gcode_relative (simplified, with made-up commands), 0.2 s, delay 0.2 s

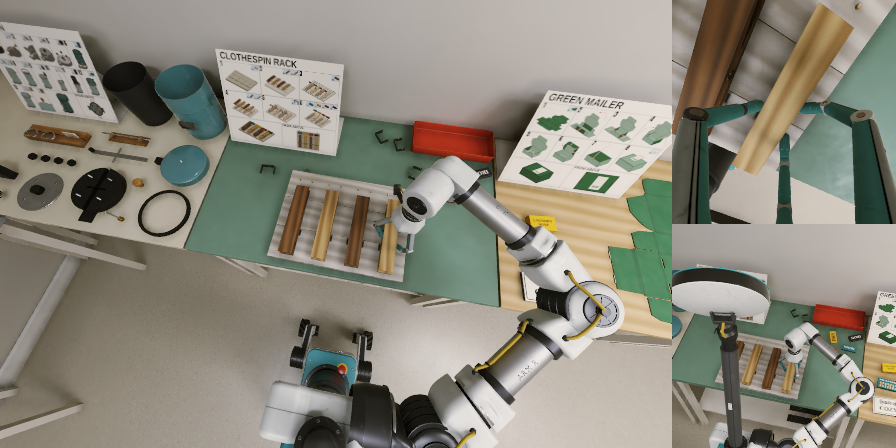R 555 -127 881, 0 2 -100, -2 -100 -2, 52, tips 0 -38 200, 26 16 199, -25 16 199. Base. Camera 281 4 1634, 35 7 -93, 18 -98 0

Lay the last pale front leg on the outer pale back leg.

G91 G1 X-0.2 Y-0.2 Z-4.0 A0.0 B0.0 C0.0 S36.9
